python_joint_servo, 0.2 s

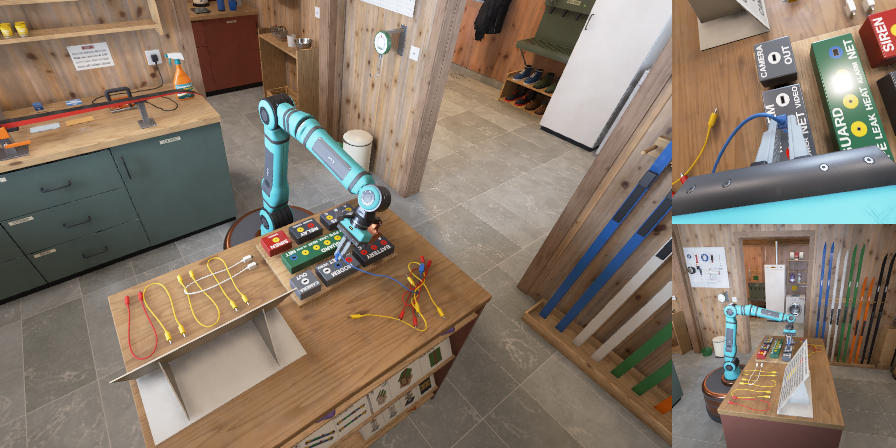R joints -26 3 99 -32 82 -79, 666 167 105, 19 -50 -85, -93 -36 0, 12. Base. Camera 1442 -65 979, -71 20 -67, 23 97 4
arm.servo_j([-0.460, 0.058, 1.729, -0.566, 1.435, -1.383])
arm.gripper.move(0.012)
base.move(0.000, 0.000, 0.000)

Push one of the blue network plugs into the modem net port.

arm.servo_j([-0.455, 0.055, 1.732, -0.550, 1.425, -1.386])
arm.gripper.move(0.000)
